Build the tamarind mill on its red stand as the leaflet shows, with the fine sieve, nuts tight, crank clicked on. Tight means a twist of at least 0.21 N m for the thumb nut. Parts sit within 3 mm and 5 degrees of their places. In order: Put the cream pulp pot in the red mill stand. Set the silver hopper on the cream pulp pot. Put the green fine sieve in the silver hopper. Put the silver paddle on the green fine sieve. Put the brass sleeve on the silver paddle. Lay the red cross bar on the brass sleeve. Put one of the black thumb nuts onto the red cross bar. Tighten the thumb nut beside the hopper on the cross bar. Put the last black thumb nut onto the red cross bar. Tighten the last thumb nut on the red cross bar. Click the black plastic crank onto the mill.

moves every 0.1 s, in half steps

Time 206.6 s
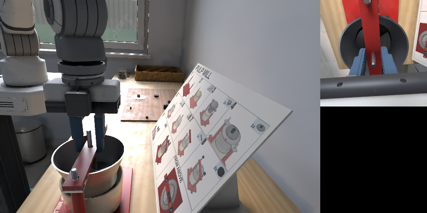C521 R471555323500600500600500508026e420440379

hold
hold
hold
R497484499
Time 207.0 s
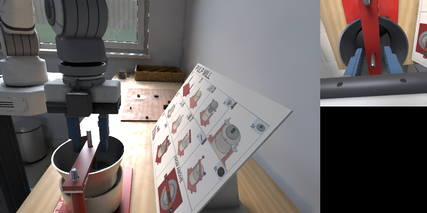C521 R472555323500600500600500508038e421440379

R497458499
R500434504
R504420514
R508428542
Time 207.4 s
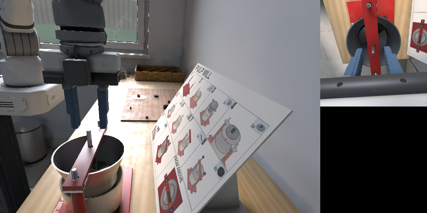C521 R472541325500600500600500508038e417435383

R514450578500498500500
R517476604501496502503
R518492613
R518504613
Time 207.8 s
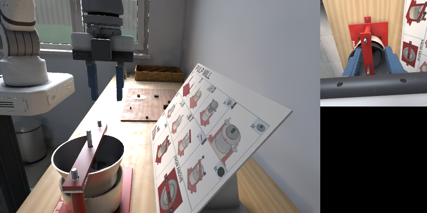C521 R476537347499600500600501509041e415428395

R518508613502498499500
R520512612
R520516612500498500500
R519520610500498500500
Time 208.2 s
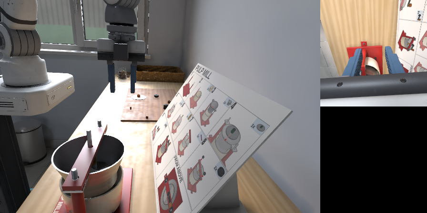C521 R480540370499600499599501511041e415424406

R517520611502498499500
R517522611502496499500
R519524610
R519524610501498502503
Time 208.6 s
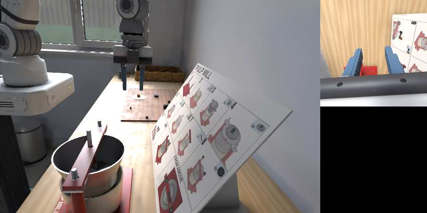C521 R483544391500600499599500513041e417423415

R518526608
R518528608502498499500
R519528607502496499500
R519528607
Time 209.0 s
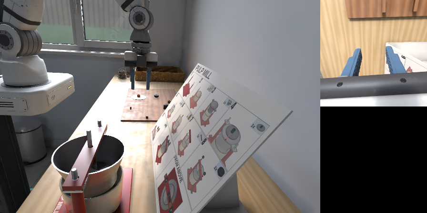C521 R488550416500600500599500515044e421425423

R519530607
R518532608502498499500
R519532607
R519532607500496500500
